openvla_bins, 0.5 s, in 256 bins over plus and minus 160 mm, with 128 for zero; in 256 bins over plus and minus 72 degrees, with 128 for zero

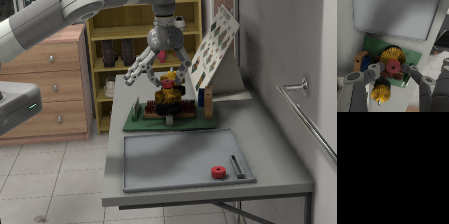R -2 -104 1784, 5 94 35, -98 11 -15, 42, tips 0 -34 176, 30 125 157, 0 32 178, -30 125 156. Camera 690, -5 -94 -35

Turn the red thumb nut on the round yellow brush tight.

126 128 128 129 150 135 23 128 138 125 128 125 131 128 112 122 128 125 131
